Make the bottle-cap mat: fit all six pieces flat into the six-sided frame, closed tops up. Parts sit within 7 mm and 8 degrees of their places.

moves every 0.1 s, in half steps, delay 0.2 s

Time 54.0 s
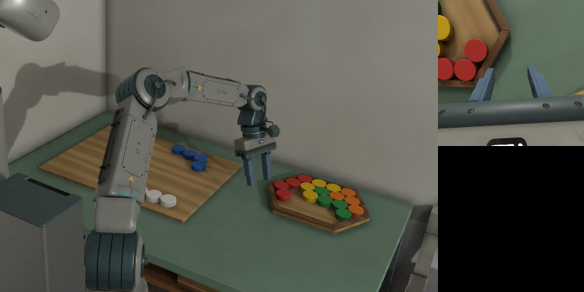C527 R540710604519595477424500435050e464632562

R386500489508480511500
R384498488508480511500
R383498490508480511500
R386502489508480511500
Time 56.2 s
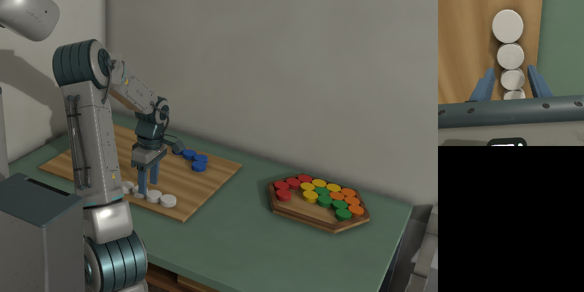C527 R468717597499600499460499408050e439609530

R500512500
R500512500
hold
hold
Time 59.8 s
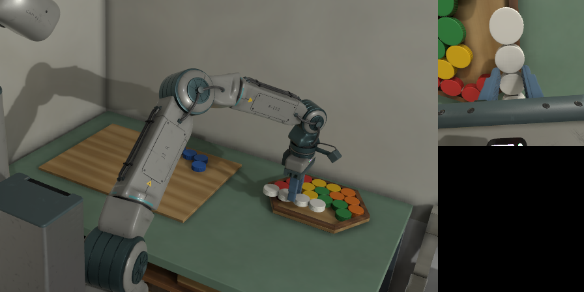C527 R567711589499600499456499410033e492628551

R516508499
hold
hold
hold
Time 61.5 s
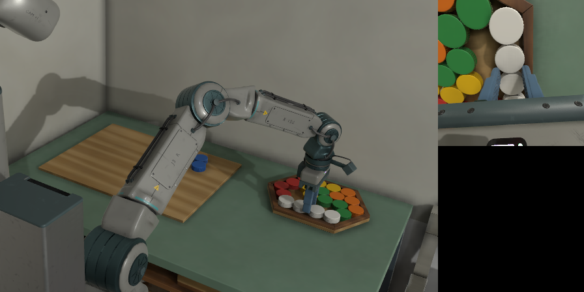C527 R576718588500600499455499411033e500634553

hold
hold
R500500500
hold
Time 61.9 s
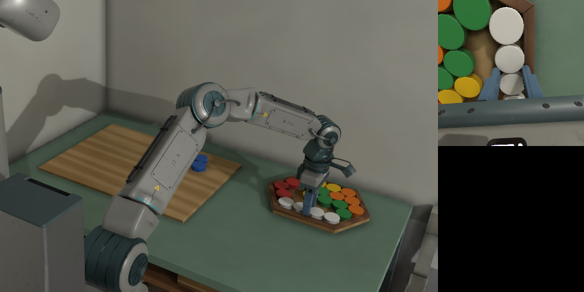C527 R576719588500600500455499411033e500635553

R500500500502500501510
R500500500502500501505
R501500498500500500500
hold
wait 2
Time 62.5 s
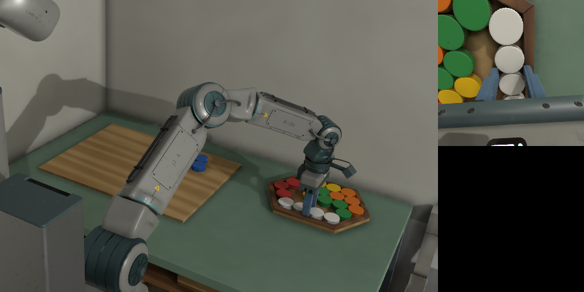C527 R576720588499600500455500411038e500635553

R500490500
R497482501500500500512
R488474510
R475474521
R455474537500502500500
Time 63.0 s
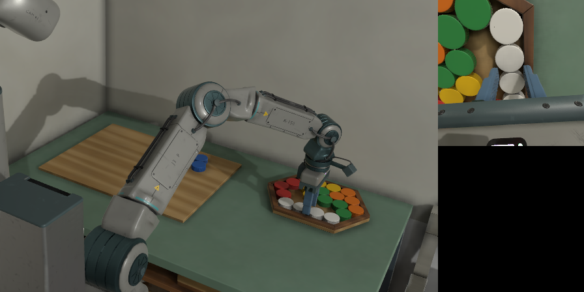C527 R576718588500600500455500411048e500634553

R439476551500504500500
R426480563500506500500e447494519
R419488568
R415496571499504502500
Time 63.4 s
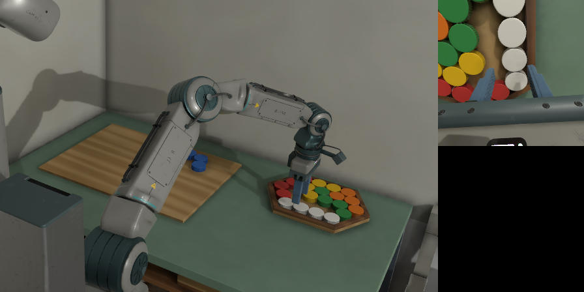C527 R570713593500600500454500411050e494631554

R415498571499506502500
R417498571500506500500
R414498572500506500500
R414498572
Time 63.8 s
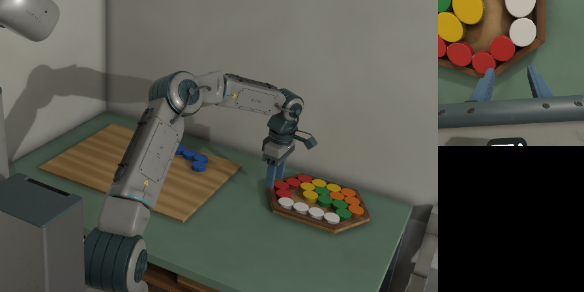C527 R551711609499600500450499413050e484632558

R415498571500504500500
R415498571500506500500
R415498571500506500500e460526524
R416502573502506501500e464532526
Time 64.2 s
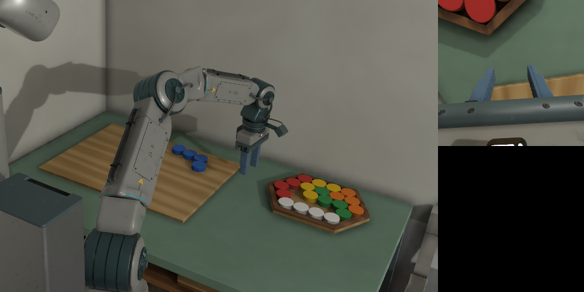C527 R534711624500600500447499415050e475634562

R416506573502504501500
R415510571500504500500
R418512570500506500500
R427514561
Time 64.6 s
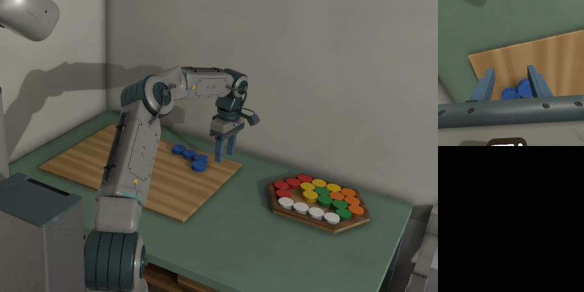C527 R517711638500600500444500417050e468640567

R440516550501504503500
R460516533
R475514521
R490508511
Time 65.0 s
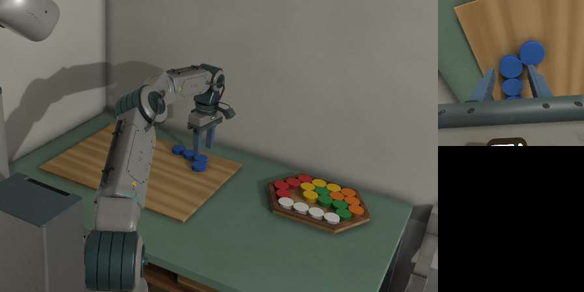C527 R501713651500600500441500419050e465648571

hold
hold
hold
hold
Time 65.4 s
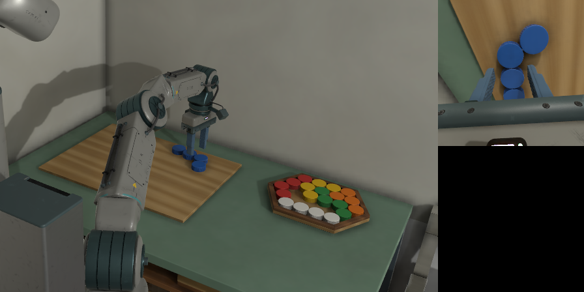C527 R498716654499600500441499419050e464652573

R500504500
R498510499500502500500
R498512499
R498512499
R498512499
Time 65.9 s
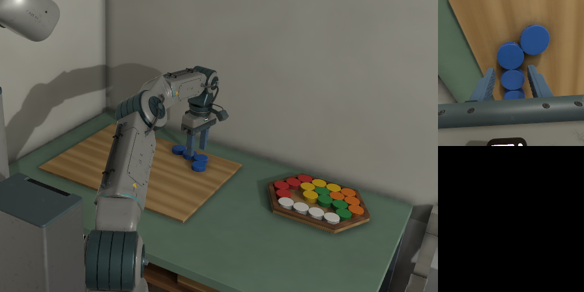C527 R498717654499600500440499420050e464652573

R498512499
R500510500
R500508500
hold
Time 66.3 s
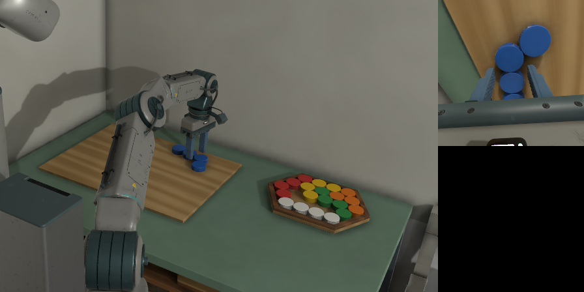C527 R498719653499600500440499420050e464652573

hold
R500500500500500500479
hold
hold
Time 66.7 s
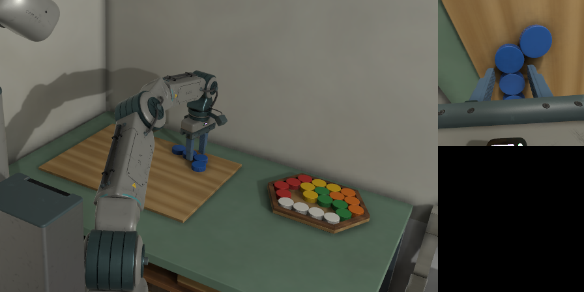C527 R498720653499600500440499420047e464652573

hold
R500500500500500500494
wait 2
R500480500
R503462499500498500500
R507458495501492498500
R515470488500482500500
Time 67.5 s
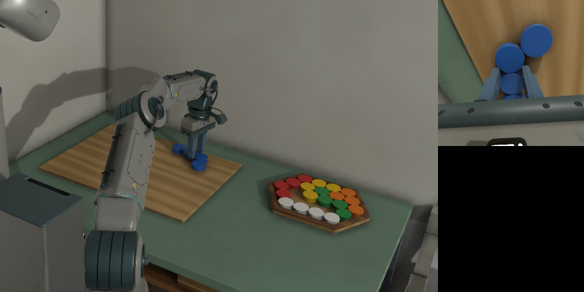C527 R498718654499600500440499420033e464652573

R525474482500468500500
R538476475500456500500
R546482468500446500500
R548490464500442500500
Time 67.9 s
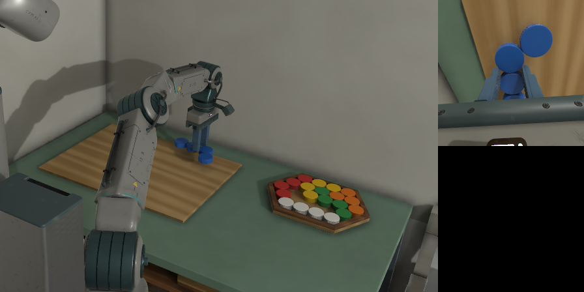C527 R501711651499600500454500411033e465648571

R551494464500440500500e515476485
R550496465500438500500
R550498465501436498500
R552500462501438498500
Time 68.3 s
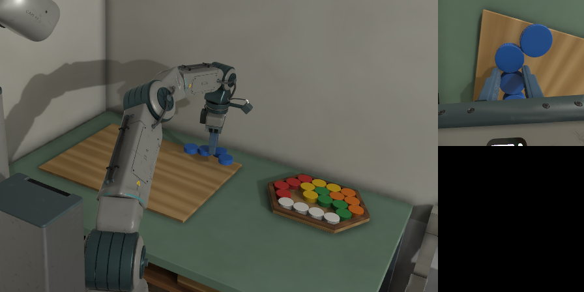C527 R511709644499600500493500400033e469642568

R549498463500438500500
R551498464498438499500
R552498466500438500500
R551498464500438500500
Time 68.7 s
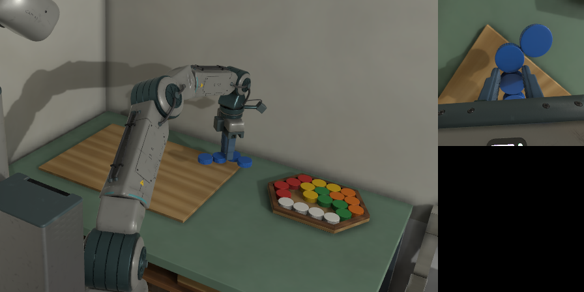C527 R522709637500600499537500407033e474638564

R552498462500438500500
R551498464500436500500
R550498465500436500500
R551498464500438500500
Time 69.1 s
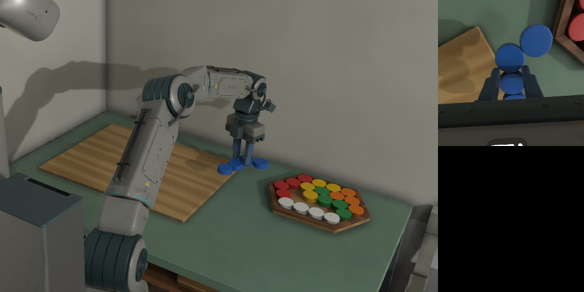C527 R532709629500600499573500432033e481634561

R551498464501438498500
R550498465501438498500
R550498465500438500500
R551498464500438500500
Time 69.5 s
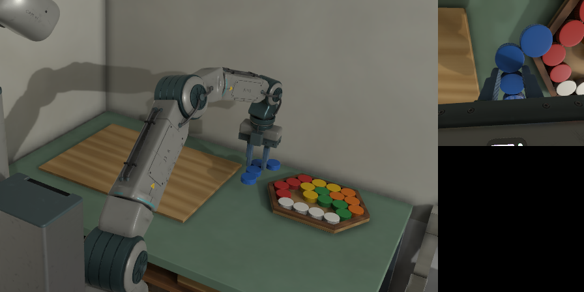C527 R543709622501600499595499470033e488631556

R551498464500438500500e531496480
R551498464500438500500e530496482
R550498465500436500500e533498481
R553500465501436498500
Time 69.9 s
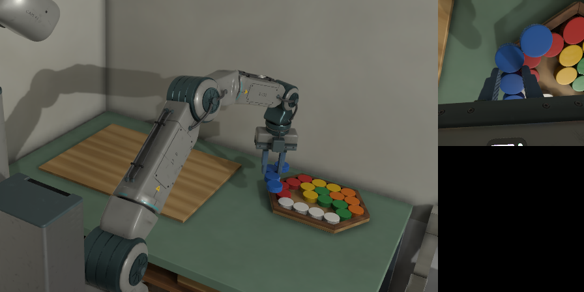C527 R553708615501600499599500513033e495630552

R551502464501438498500
R551504464500438500500
R551508464500438500500
R550512465500440500500
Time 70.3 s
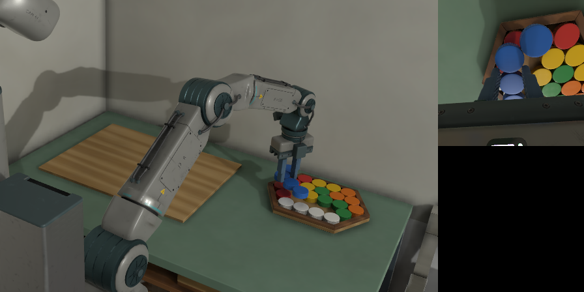C527 R562708609501600500587499550033e502629548

R544514469500446500500
R536514474500456500500
R525514484502468501500
R515514490503480499500
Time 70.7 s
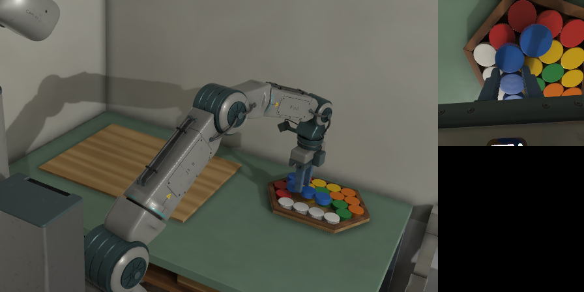C527 R573711601501600500556500583033e509631543

hold
hold
hold
R501502498
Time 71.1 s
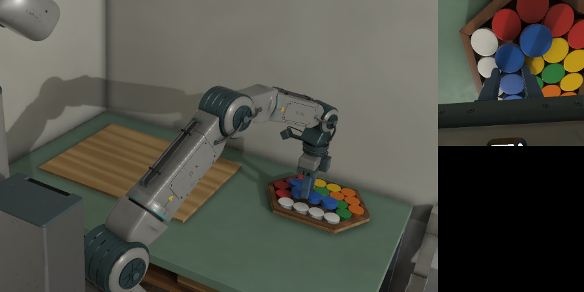C527 R575713599501600501545499589033e512632542

R501508498
R501510498
R500510500
R500510500
R500510500
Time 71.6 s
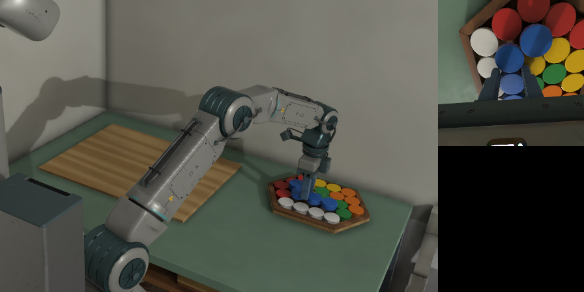C527 R576714599501600501545499589033e513632542

R500510500
R500508500
R500510500
R500510500
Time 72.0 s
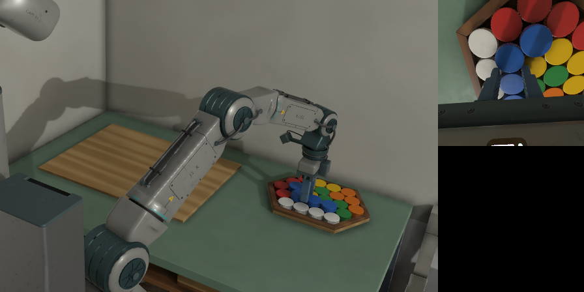C527 R576716599501600501545499589033e513632542

R500508500
hold
hold
hold
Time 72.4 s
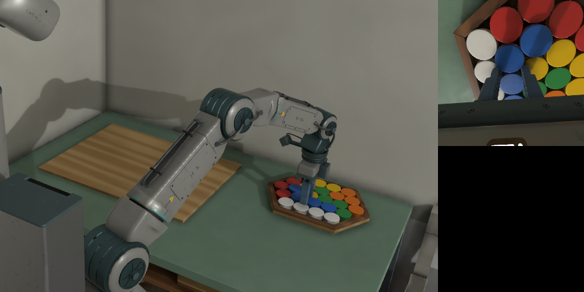C527 R576718599501600501545499589033e513633542

R500500500500500500510
R500500500500500500505
hold
hold
hold
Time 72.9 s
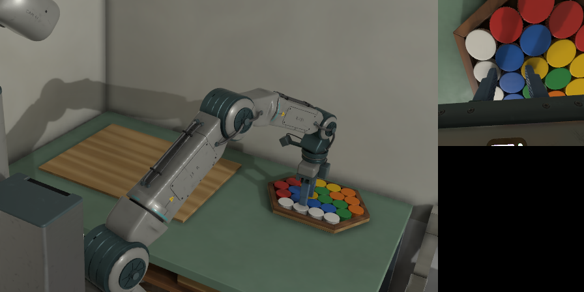C527 R576718599501600501545499589039e513633542

hold
R500488500
R498476499500498500540
R492472494500498500540
R483476484500500500540
